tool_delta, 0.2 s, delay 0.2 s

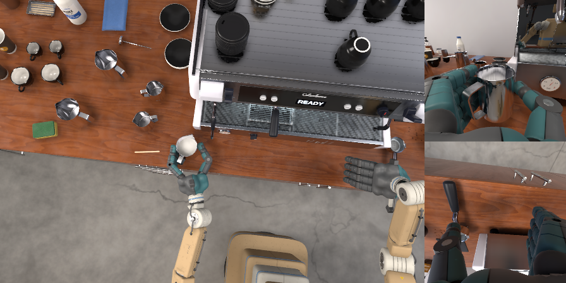R 630 1223 87, 1 94 33, -100 1 2, 156, tips 0 -96 181, 43 93 184, 14 93 184, -14 93 184, -43 93 184. L -106 1213 166, -19 8 98, 98 0 19, 78, tips 0 54 180, 43 -49 184, 14 -49 184, -14 -49 184, -43 -50 184. Camera 1335, -1 99 17, 100 1 0

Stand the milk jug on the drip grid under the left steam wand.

R500500500 L540560488486500501485t500476497i500511499m500511499r500510499l500510499
